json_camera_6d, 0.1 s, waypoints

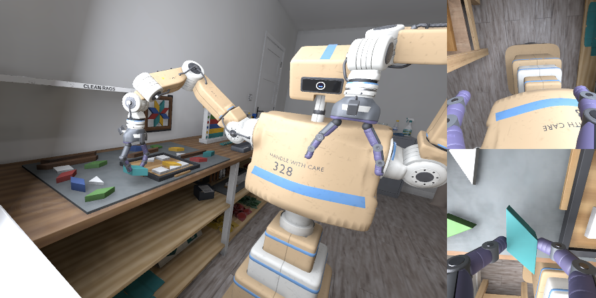R -330 66 767, -11 97 23, 49 -15 86, 34, tips 0 -25 146, 0 25 147. L 281 28 487, -11 96 24, -83 -22 51, 126, tips 0 75 146, 0 -74 147. Base. Camera 1145, 11 -96 -24
{"right": {"position": [-0.330, 0.066, 0.767], "rotation": [-0.867, -0.210, 0.451, 0.485, -0.153, 0.861], "gripper": 0.034, "thumb": [0.000, -0.025, 0.146], "index": [0.000, 0.025, 0.147]}, "left": {"position": [0.281, 0.028, 0.487], "rotation": [-0.550, 0.144, -0.823, -0.828, -0.224, 0.514], "gripper": 0.126, "thumb": [0.000, 0.075, 0.146], "index": [0.000, -0.074, 0.147]}, "base": [0.000, 0.000, 0.000]}

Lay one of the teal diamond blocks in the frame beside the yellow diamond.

{"right": {"position": [-0.309, 0.049, 0.830], "rotation": [-0.696, -0.244, 0.675, 0.709, -0.087, 0.700], "gripper": 0.019, "thumb": [0.000, -0.019, 0.145], "index": [0.000, 0.018, 0.145]}, "left": {"position": [0.280, 0.028, 0.487], "rotation": [-0.542, 0.143, -0.828, -0.833, -0.222, 0.507], "gripper": 0.126, "thumb": [0.000, 0.075, 0.146], "index": [0.000, -0.074, 0.147]}, "base": [0.000, 0.000, 0.000]}
